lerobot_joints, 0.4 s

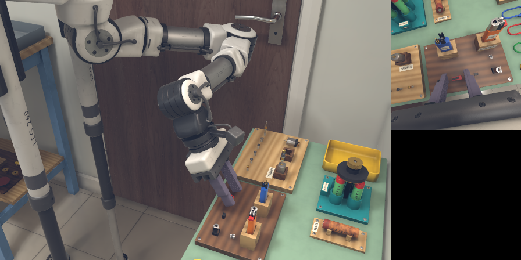R joints -38 79 95 144 131 97 -91, 583 -186 40, 49 -10 -87, -20 -98 0, 34. Torso joints 616. Camera 633 -784 606, -17 81 -57, 98 20 0
{"j1.pos": -38.3, "j2.pos": 78.5, "j3.pos": 95.1, "j4.pos": 144.0, "j5.pos": 130.9, "j6.pos": 97.4, "j7.pos": -90.6, "grip.pos": 31, "t1.pos": 615.6}

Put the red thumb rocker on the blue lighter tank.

{"j1.pos": -38.4, "j2.pos": 78.3, "j3.pos": 95.9, "j4.pos": 143.9, "j5.pos": 131.6, "j6.pos": 97.0, "j7.pos": -90.6, "grip.pos": 31, "t1.pos": 615.7}
